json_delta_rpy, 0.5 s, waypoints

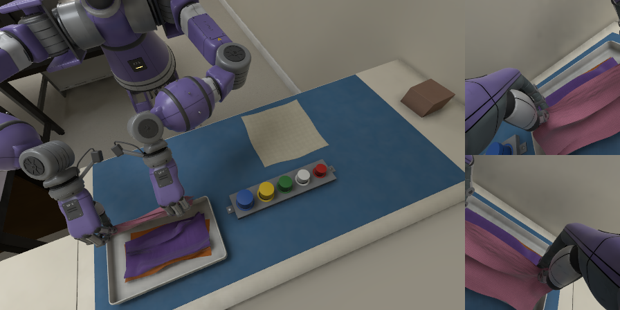R 607 -170 123, 3 3 -100, 100 0 3, 0, tips 10 43 122, 19 53 126, 4 59 124, -13 50 121. L 608 3 122, 3 0 -100, -100 0 -3, 0, tips 17 -50 121, 21 -63 125, 4 -59 124, -12 -58 122. Base. Camera 867 122 674, -53 12 -84, 35 93 -9

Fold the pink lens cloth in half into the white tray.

{"right": {"position": {"x": 35.3, "y": -0.6, "z": -25.1}, "rotation": {"roll": 0.0, "pitch": 0.4, "yaw": 0.0}, "thumb": {"thumb_x": 8.7, "thumb_y": 21.6, "thumb_z": -9.9}, "index": {"index_x": 1.0, "index_y": -18.3, "index_z": -8.0}, "middle": {"middle_x": 0.4, "middle_y": -3.2, "middle_z": -2.0}, "ring": {"ring_x": 0.0, "ring_y": -0.1, "ring_z": 0.0}}, "left": {"position": {"x": 35.1, "y": 0.7, "z": -24.4}, "rotation": {"roll": -0.1, "pitch": 0.6, "yaw": 0.0}, "thumb": {"thumb_x": 0.8, "thumb_y": -13.3, "thumb_z": -6.9}, "index": {"index_x": -0.8, "index_y": 14.0, "index_z": -4.9}, "middle": {"middle_x": 0.2, "middle_y": 2.8, "middle_z": -1.2}, "ring": {"ring_x": 0.0, "ring_y": 0.1, "ring_z": 0.0}}}
